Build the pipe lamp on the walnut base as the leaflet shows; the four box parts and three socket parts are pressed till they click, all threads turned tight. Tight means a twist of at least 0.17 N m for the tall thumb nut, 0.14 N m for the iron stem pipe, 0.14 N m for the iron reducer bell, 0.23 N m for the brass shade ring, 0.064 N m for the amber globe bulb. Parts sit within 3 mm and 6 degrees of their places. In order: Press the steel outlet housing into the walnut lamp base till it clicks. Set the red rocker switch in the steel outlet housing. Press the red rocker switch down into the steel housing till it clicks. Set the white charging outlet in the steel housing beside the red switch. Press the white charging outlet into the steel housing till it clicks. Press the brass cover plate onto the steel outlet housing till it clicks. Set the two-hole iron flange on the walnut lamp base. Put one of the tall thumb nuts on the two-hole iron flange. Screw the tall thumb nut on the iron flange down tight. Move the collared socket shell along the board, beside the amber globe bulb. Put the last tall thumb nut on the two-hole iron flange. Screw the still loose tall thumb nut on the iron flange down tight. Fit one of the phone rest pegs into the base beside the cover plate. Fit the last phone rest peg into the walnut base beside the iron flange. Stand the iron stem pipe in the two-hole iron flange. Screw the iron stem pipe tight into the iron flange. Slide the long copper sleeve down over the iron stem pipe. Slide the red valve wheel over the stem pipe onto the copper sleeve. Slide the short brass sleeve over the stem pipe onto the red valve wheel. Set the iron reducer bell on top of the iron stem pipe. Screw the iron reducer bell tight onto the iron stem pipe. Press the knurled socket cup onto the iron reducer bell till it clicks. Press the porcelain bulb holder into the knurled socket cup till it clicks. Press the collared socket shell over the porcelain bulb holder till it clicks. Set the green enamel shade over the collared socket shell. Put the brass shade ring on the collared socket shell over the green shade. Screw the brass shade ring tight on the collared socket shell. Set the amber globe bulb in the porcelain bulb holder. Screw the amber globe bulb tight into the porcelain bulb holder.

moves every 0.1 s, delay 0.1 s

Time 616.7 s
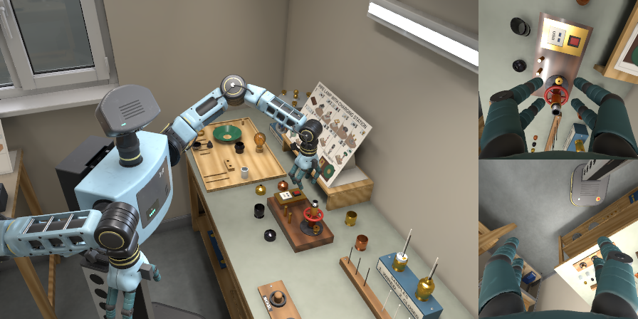C536 R454687379499600500525500597112t519434631i519566631m481566631r481434631e382653384 L563739546500600500582500557044t519530631i519470631m481471631r481529631e494662576

B509498521
hold
hold
hold
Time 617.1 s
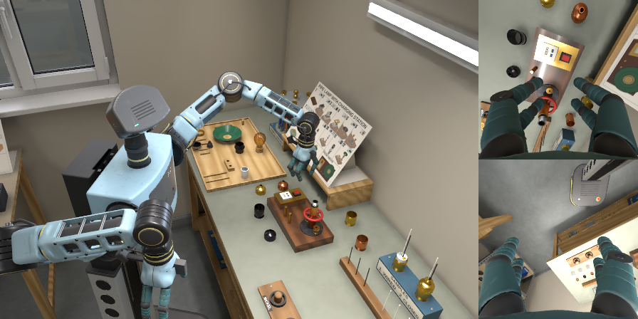C536 R462687380500600500519500598112t519434631i519566631m481566631r481434631e388653382 L562739552500600500579500561044t519530631i519470631m481471631r481529631e492662578

hold
hold
L495502506
L488503514
